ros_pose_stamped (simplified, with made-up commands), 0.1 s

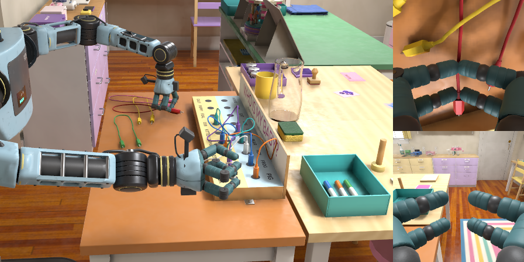R 642 -458 226, 100 0 0, 0 -100 1, 19, tips 19 -18 109, 19 18 109, -19 18 109, -19 -18 109. L 517 324 20, 0 0 -100, 43 90 0, 0, tips 19 6 109, 19 -7 109, -19 -9 108, -19 9 108. Base. Camera 461 -1283 696, 10 90 -42, 100 -9 2
right_pose: {position: {x: 0.6421, y: -0.4584, z: 0.2262}, orientation: {x: 0.706, y: 0.001, z: 0.708, w: 0.003}}
right_gripper: {position: 0.0190}
right_thumb: {thumb_x: 0.0186, thumb_y: -0.0176, thumb_z: 0.1095}
right_index: {index_x: 0.0186, index_y: 0.0176, index_z: 0.1090}
right_middle: {middle_x: -0.0186, middle_y: 0.0178, middle_z: 0.1091}
right_ring: {ring_x: -0.0186, ring_y: -0.0179, ring_z: 0.1091}
left_pose: {position: {x: 0.5169, y: 0.3242, z: 0.0202}, orientation: {x: 0.221, y: 0.975, z: 0.002, w: 0.000}}
left_gripper: {position: 0.0000}
left_thumb: {thumb_x: 0.0186, thumb_y: 0.0057, thumb_z: 0.1087}
left_index: {index_x: 0.0186, index_y: -0.0068, index_z: 0.1085}
left_middle: {middle_x: -0.0186, middle_y: -0.0087, middle_z: 0.1082}
left_ring: {ring_x: -0.0186, ring_y: 0.0092, ring_z: 0.1081}
base: {forward: 0.0000, left: 0.0000, turn_left: 0.000}

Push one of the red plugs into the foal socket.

right_pose: {position: {x: 0.6424, y: -0.4581, z: 0.2258}, orientation: {x: 0.706, y: 0.001, z: 0.708, w: 0.003}}
right_gripper: {position: 0.0187}
right_index: {index_x: 0.0186, index_y: 0.0174, index_z: 0.1089}
right_middle: {middle_x: -0.0186, middle_y: 0.0180, middle_z: 0.1091}
right_ring: {ring_x: -0.0186, ring_y: -0.0186, ring_z: 0.1094}
left_pose: {position: {x: 0.5174, y: 0.3243, z: 0.0215}, orientation: {x: 0.217, y: 0.976, z: 0.001, w: 0.000}}
left_thumb: {thumb_x: 0.0185, thumb_y: 0.0026, thumb_z: 0.1066}
left_index: {index_x: 0.0186, index_y: -0.0020, index_z: 0.1055}
left_middle: {middle_x: -0.0186, middle_y: -0.0048, middle_z: 0.1059}
left_ring: {ring_x: -0.0186, ring_y: 0.0060, ring_z: 0.1059}
